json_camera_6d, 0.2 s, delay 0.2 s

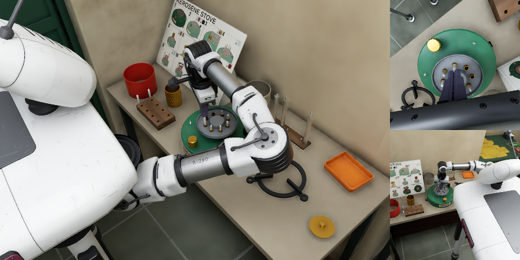R 29 -57 1165, 8 67 73, -30 -68 66, 0. Base. Camera 1773, -8 -68 -73
{"arm": {"position": [0.029, -0.057, 1.165], "rotation": [-0.950, 0.276, -0.146, -0.301, -0.684, 0.664], "gripper": 0.000}, "base": [0.000, 0.000, 0.000]}

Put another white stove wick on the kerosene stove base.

{"arm": {"position": [0.033, -0.036, 1.187], "rotation": [-0.950, 0.276, -0.146, -0.301, -0.684, 0.665], "gripper": 0.001}, "base": [0.000, 0.000, 0.000]}
